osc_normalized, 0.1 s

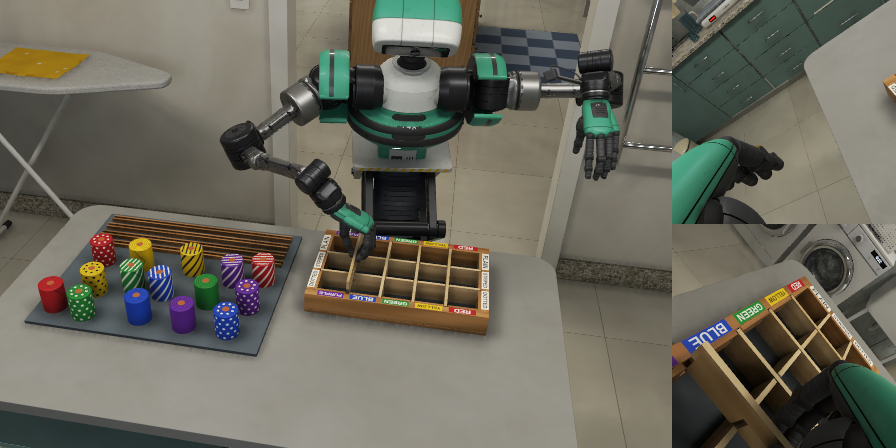R 522 -145 85, 11 -2 -99, -4 100 -2, 1, tips 15 39 124, 21 56 125, 4 53 125, -13 50 121, -28 52 109. L 442 363 293, 0 0 -100, -100 0 0, 96, tips 15 12 123, 21 -106 124, 4 -106 125, -13 -107 122, -28 -104 102. Base. Camera 1873 -212 1057, -83 1 -55, 0 100 2

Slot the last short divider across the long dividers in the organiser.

[0.000, 0.000, 0.000, 0.000, 0.000, 0.000, 0.99, 0.000, 0.000, 0.000, 0.000, 0.000, 0.000, 0.000, 0.000, 0.000, 0.000, 0.000, 0.000, 0.000, 0.000, 0.000, 0.000, 0.000, 0.000, 0.000, 0.000, 0.000, -1.00, 0.000, 0.000, 0.000, 0.000, 0.000, 0.000, 0.000, 0.000, 0.000, 0.000, 0.000, 0.000, 0.000, 0.000, 0.000, 0.000, 0.000, 0.000]
